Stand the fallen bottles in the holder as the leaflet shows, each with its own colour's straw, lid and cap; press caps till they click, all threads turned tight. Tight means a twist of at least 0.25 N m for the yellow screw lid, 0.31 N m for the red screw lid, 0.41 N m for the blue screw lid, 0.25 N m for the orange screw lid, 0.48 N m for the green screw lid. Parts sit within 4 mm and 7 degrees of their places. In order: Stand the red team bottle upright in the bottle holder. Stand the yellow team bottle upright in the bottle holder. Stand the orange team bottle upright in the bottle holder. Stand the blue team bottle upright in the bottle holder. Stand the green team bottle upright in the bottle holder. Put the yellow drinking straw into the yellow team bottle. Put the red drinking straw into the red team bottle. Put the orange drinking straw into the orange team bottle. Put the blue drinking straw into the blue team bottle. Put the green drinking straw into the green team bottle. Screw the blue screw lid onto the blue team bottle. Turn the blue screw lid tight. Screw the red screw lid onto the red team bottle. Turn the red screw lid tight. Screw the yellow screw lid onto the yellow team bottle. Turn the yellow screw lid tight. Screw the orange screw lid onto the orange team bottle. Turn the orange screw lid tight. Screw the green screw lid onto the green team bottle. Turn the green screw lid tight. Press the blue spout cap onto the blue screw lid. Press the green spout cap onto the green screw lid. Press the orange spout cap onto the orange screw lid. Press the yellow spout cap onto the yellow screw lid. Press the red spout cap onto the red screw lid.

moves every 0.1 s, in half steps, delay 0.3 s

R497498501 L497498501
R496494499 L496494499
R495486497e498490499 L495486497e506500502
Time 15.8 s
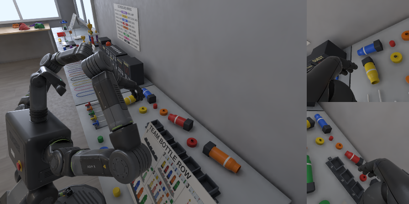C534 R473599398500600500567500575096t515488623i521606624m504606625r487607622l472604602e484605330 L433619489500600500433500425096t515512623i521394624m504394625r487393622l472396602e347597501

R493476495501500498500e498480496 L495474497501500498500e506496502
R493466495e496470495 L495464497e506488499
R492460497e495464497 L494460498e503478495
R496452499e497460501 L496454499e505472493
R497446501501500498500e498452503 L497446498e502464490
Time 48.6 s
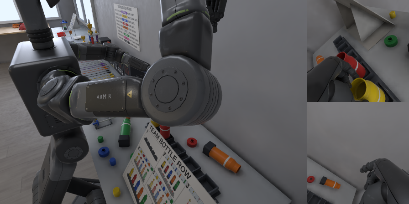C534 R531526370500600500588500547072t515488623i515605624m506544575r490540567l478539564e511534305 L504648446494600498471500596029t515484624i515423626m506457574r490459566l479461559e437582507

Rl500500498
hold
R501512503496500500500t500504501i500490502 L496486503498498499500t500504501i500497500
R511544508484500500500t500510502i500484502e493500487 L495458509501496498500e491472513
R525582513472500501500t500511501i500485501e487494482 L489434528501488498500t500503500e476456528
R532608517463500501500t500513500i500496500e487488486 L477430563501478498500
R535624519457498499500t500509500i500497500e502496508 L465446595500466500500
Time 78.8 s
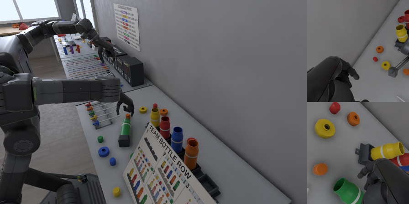C534 R458660458483595473598519504044t515507624i515587625m506544574r490541566l479539560e457583396 L433595508500600500400500494029t515484625i515423625m507456574r490460566l479461560e335554533

hold
R502524496t500503500i500498500
R505548496t500506500i500495500
R503560495i500495500
R502552496t500504500i500495500e482542499
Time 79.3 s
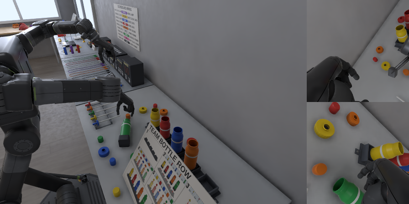C534 R458660457483595473598519504044t515507624i515587625m506544574r490541566l479539560e457583396 L433595507500600500400500494029t515484625i515423625m507456574r490460566l479461560e335554533

R501544498502500501500t500503500i500495500e481544497
R499536497t500503500i500495500e485532499
R499520497t500503500i500495500e491510504
Rt500504500i500495500e497500505
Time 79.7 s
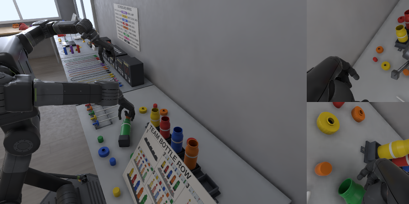C534 R459670457482595473598519504036t515512624i515582625m506544574r490541566l479539560e454589396 L433595507500600500400500494029t515484625i515423625m507456574r490460566l479461560e335554533

Rt500504500i500495500
Rt500504500i500495500
Rt500504500i500495500
Rt500503499i500497499
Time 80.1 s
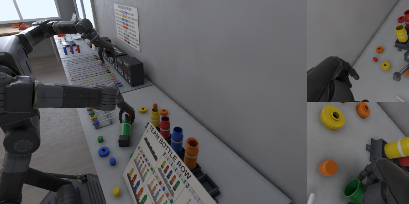C534 R459675457482595473598520504029t515516624i515576625m506544574r490541566l479539560e452592396 L433595507500600500400500494029t515484625i515423625m507456574r490460566l479461560e335553533

Rt501508499i501492499m500500498r500500499l500501498
R500494496t501512498i502488498m500500497r500500497l500500497
R499476493504498497500t501513498i502487497m500500497l501500497
R499450486506498497500t501514498i502486497m500500497r500500497l501500497
R500420475510494494500i501487497m500500497r500500497
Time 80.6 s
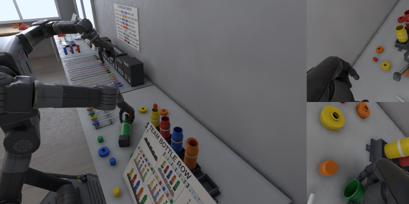C534 R459675457482595473598520504025t515519624i515572625m507544573r490541565l479539559e453592396 L433595507500600500400500494029t515484625i515423625m507456574r490460566l479461560e335553533

R501400462511494492500m500500497l500500498
R499394452513492493500m500500497r499500497l500500498
R499400444513492493500
R500410438513492493500m500500497r500501497l500501498
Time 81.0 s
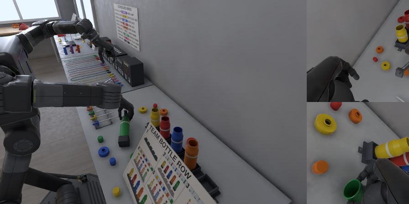C534 R459665454486596478598516507024t515519624i515571625m507544569r491541561l479539555e458588392 L433595507500600500400500494029t515484625i515423625m507456574r490460566l479461560e335553533

R501418432513492493500
R500430429513492493500
R502438426513492493500m500501498r499501499l500501499
R502452426513492493500e516478408
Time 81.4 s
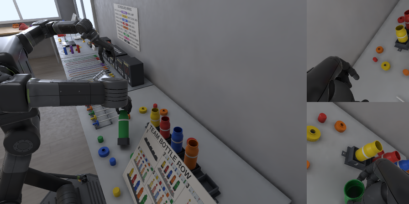C534 R459646444492599486599510514024t515519624i515571625m507544565r490541558l479540553e467576378 L433595507500600500400500494029t515484625i515423625m507456574r490460566l479461560e335554533

R502460430513492493500
R499472443510492494500r500501499l500501499
R500480459507494495500
R499490477
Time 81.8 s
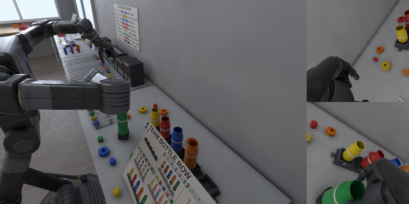C534 R460635430497600495598503520023t515520624i515571625m507545563r490542557l478541552e472569361 L433595507500600500400500494029t515484625i515423625m507456574r490460566l479461560e335554533

hold
hold
hold
R499498497
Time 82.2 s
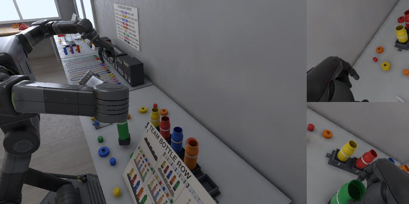C534 R460632423501600500597499523023t515520625i515571625m507545563r490543556l478542551e472567349 L433595507500600500400500494029t515484625i515423625m507456574r490460566l479461560e335554533

R500492496t500516497i502484497
R505460496500502500500t501522495i503479495
R513424493500506500500i503478494
R536404488500516500500t502523494i503477493 L499496497
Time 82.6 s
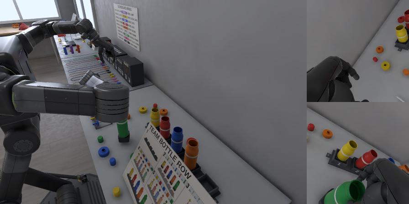C534 R460632424500600500597500523024t515519625i515572625m507545563r490543556l478542551e472567349 L433596507500600500400500494029t515484625i515423625m507456574r490460566l479461560e335554533

R562406482500524500500
R584416475500528500500t502524494
R595424472500530500500
R601430469500532500500
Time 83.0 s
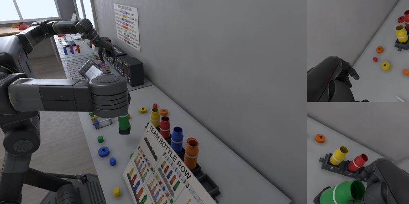C534 R465618422500600500599500516024t515520625i515571625m507545563r490543556l478542551e472561347 L433595507500600500400500494029t515484625i515423625m507456574r490460566l479461560e335554533

R603436470500534500500
R602440464501534498500
R601444457501534498500
R600448447501534498500
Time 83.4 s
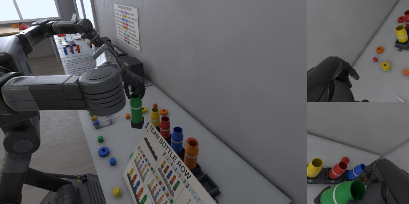C534 R484604417500600500600500496024t515520624i515571625m507545563r490543556l478542551e471553340 L433595507500600500400500494029t515484625i515423625m507456574r490460566l479461560e335553533

R596452441500534500500
R594456433500532500500
R590462426500530500500
R588466418499530497500
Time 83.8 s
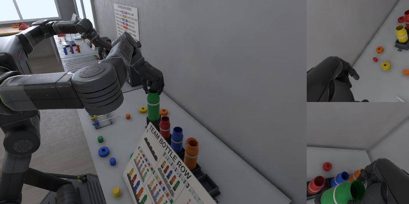C534 R504593408500600500596500473024t515520624i515571625m507545563r490543556l478542551e470549337 L433595507500600500400500494029t515484625i515423625m507456574r490460566l479461560e335553533

R583470415499528497500
R580474409499526497500
R579476406501524498500
R577480405501522498500
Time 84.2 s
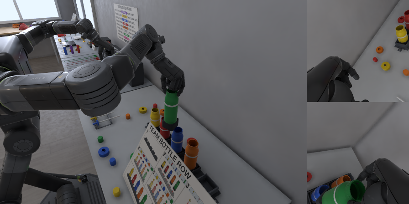C534 R522586394499600500588501453024t515520624i515571625m507545563r490543556l478542551e469547333 L433595507500600500400500494029t515484625i515423625m507456574r490460566l479461560e335553533

R577488405498520499500
R574504406498518499500
R571522409498518499500
R560552419501516498500
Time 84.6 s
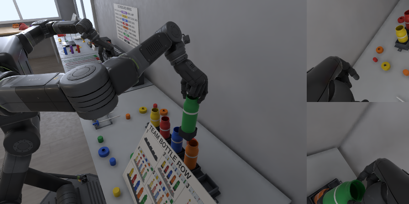C534 R537582375499600500580501440024t515520624i515571625m507545563r490543556l478542551e468546330 L433595507500600500400500494029t515484625i515423625m507456574r490460566l479461560e335553533

R546578436499512497500
R528602454499510497500
R514612471498510499500
R505612482500508500500
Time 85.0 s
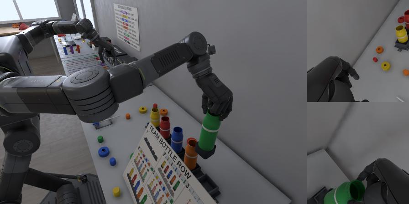C534 R551589358499600500572501431024t515520624i515571625m507545563r490543556l478542551e468549330 L433595507500600500400500494029t515484625i515423625m507456574r490460566l479461560e335553533

R502606488500506500500
R500592491501504498500
R498574495
R496542498499502497500
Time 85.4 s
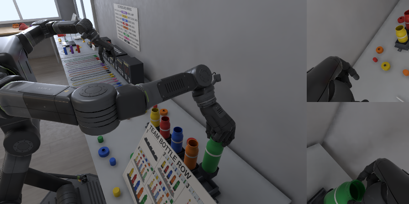C534 R554611352499600500568501427024t515520624i515571625m507545563r490543556l478542551e469558330 L433595507500600500400500494029t515484625i515423625m507456574r490460566l479461560e335553533

R497516501
R497498501t503523494i503477494
hold
hold
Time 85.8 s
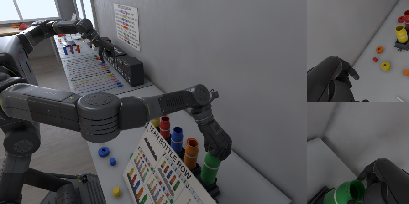C534 R554624351500600500567500425024t515520624i515571625m507545563r490543556l478542551e469564330 L433595507500600500400500494029t515484625i515423625m507456574r490460566l479461560e335553533

hold
hold
R496496503
hold
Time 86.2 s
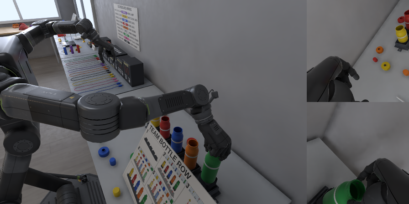C534 R554624351500600499566499425024t516520624i515572626m507545563r490543556l478542551e469564331 L433595507500600500400500494029t515484625i515423625m507456574r490460566l479461560e335553533

hold
hold
R497498501499500502500
R499504502496502503500
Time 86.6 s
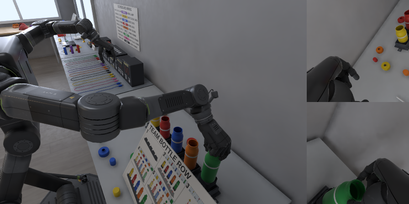C534 R554624352500600500566500425024t516520624i515572626m507545563r490543556l478542551e469564331 L433595507500600500400500494029t515484625i515423625m507456574r490460566l479461560e335553533

R499516502496502503500
R499530502
R497534501
R498530499
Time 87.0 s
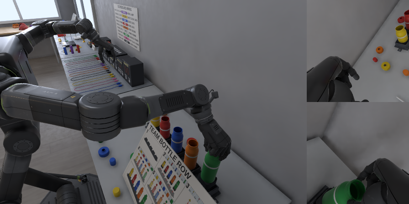C534 R554625352499600498566499425024t516520624i515572626m507545563r490543556l478542551e469564332 L433595507500600500400500494029t515484625i515423625m507456574r490460566l479461560e335553533

R496524498
R498520499
R497516501
R497514501
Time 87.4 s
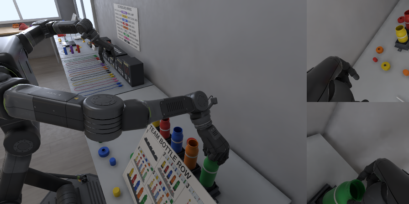C534 R554632352498600498566499425024t516520624i515572626m507545563r490543556l478542551e470567334 L433595507500600500400500494029t515484625i515423625m507456574r490460566l479461560e335553533

hold
R498500499
hold
hold
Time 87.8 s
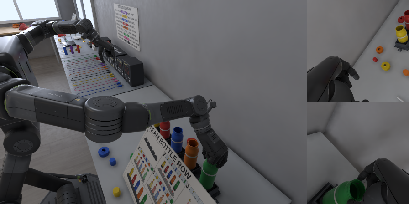C534 R554636352499600498566499425024t516520624i515572626m507545563r490543556l478542551e470569335 L433595507500600500400500494029t515484625i515423625m507456574r490460566l479461560e335553533

hold
Rt500512498i501488498
R497498501500498500500t501500500i500499500
Rt500499500i500501500
Rt500499500i500501500
Rt500499500i500502500
Rt500498500i500502500
Rt500496500i501504500
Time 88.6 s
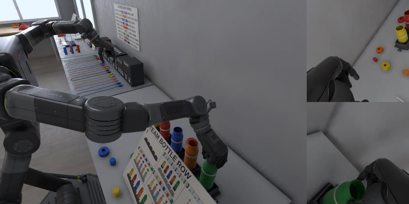C534 R554636352499600498566499425026t516518625i515573626m507545563r490543556l478542551e470570335 L433595507500600500400500494029t515484625i515423625m507456574r490460566l479461560e335553533

Rt500497500i500503500
R494478499t500499500m500500501r500500501l500500501 L488512489503504499500t500494500i500505500
R488442498t500501500m500499505r500500503l500498504 L472538471506514497500t500489500i500510500
R468408496m500499506r500499503l500499503 L454566450510524494500t500488500i500511500
R438396493t499501500m500500506r500498506l501498505 L442582439515534490500t500497499i500503500
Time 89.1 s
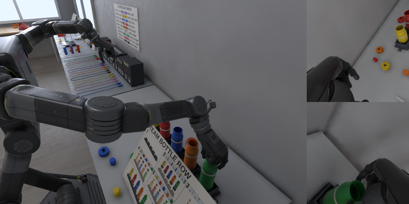C534 R554636352498600498566499425032t516514625i515578626m507545563r490543556l478542551e470570335 L433595507500600500400500494029t515484625i515423625m507456574r490460566l479461560e335553533

R409394491t499501500i500499500m500500506r500498505l500500503 L435592430519542490500t501490498i501509498m500500498r500499498l500500498
R395398488m500499505r500500504l500500502 L435596428520548488500t500498500i500503500m499500500r500500501l500500499
R396410491499500502500r500500502l500500502 L436596429522550489500t501495499i501506499m499500500r500500499
R402420492r500500502 L436598429523554487500t500502501i500498501m500500501r500500501l500500501
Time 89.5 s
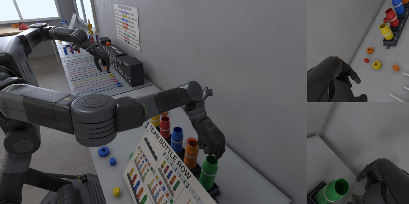C534 R546619352499600498567499425031t515515625i515578626m507544570r490541561l478540556e468563326 L425609497506600508401505513013t515473624i515433625m507456574r490460566l479461560e329558533

R413432493e470476451 L436598429523554487500t500498500i500502500e480530496
R426442494r500500502l501500501 L435596430523554487500t501491498i501509498m500500498r500499498l500499498e487532495
R446458495r500500501 L435598430523552487500t499501500i499499500m500500501r500500501l500500501e497536496
R471478498 L438598434521550486500t499504501i499496501m500500501r500500501l500500501
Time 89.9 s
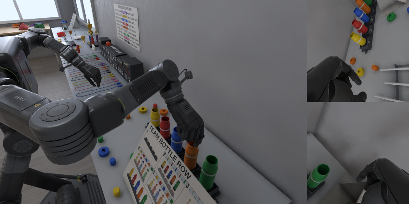C534 R527602350500600497567498425029t515516625i515577626m507543574r490540565l478540558e460556310 L413628484518596519412508547007t515469624i516437625m506456574r490460565l479461559e322565532

Rl500499501 L443596437520546488500
L450590445516540491500
L461580458514532492500
L472572471510524494500
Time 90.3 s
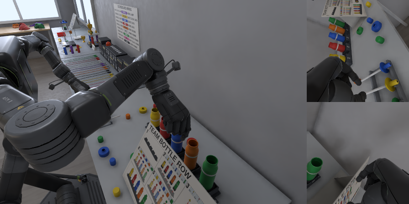C534 R518595349499600497566499425029t515516625i515577626m507543574r490540566l479540559e456553305 L401647470534591524434505575007t515469624i515437625m506456574r490460566l478461560e321572531

L484554484506514497500
L494526494
L499506502500502500500
hold
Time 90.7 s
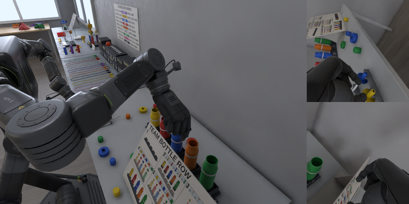C534 R518595349498600497566499425029t515516625i515577626m507543574r490540566l478539560e456553305 L394663462544587524451500587008t515470624i515437625m506456574r490460566l478461560e323582529

hold
hold
hold
R499500502 L499498502
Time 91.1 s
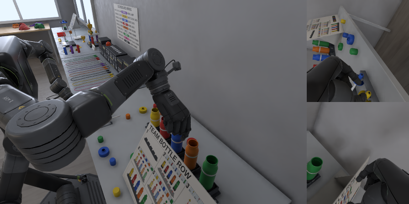C534 R518595349498600497566499425029t515516625i515577626m507543574r490540566l478539560e456553305 L394665462544587524452500588008t515470624i515437625m506456574r490460566l478461560e324584529

R501500503 L500500504
hold
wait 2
L519510508
L535524515
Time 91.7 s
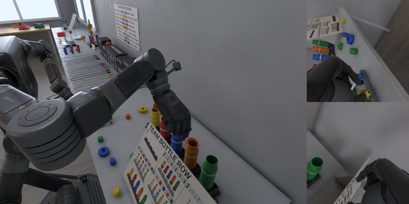C534 R518596349498600497566499425029t515516625i515577626m507543574r490540566l478539560e456553305 L394665463544587524452500588008t515470624i515437625m506456574r490460566l478461560e324584529

L544530520e540514502
L538528518e536512501
L528524515
L521522512
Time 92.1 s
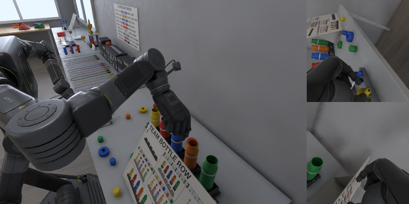C534 R518595349499600497566499425029t515516625i515577626m507543574r490540566l478539560e456553305 L398668465544587524452500588008t515470624i515437625m506456574r490460566l478461560e326585529

L517518511
L513516509
L509510505
hold
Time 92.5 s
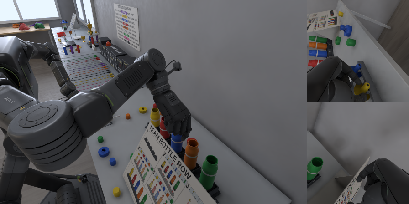C534 R518596349498600497566499425029t515516625i515577626m507543574r490540566l478539560e456554305 L404673467544587524452500588008t515470624i515437625m506456574r490460566l478461560e332587529

L500498500
hold
hold
hold
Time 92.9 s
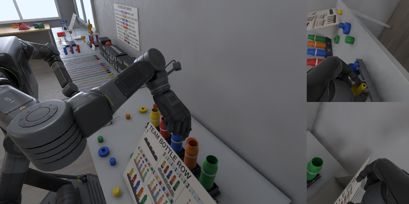C534 R518596349498600497566499425029t515516625i515577626m507543574r490540566l478539560e456554305 L406675468544587524452500588008t515470624i515437625m506456574r490460566l478461560e333589529

Lt500496500i500502500
Lt500494500i500504500
Li500504500
Lt500499500i500505500
Lt500499500i500502500
Lt501493498i501505498m500500499r500500499l501500499
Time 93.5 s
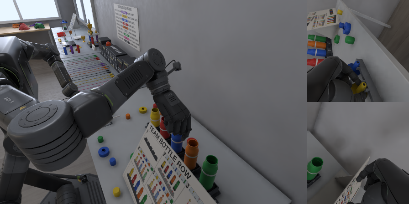C534 R518596349498600497566499425029t515516625i515577626m507543574r490540566l478539560e456554305 L406675468544587524452500588004t515467625i515439625m506456574r490460566l478461560e333588529

Lt502487496i502510496m500500497r500500497l501500497
Lt502484494i502513495
Lt501485495m500500497r500500497l501500497
Lt501488496i502511496m500500497r500500497l501500498
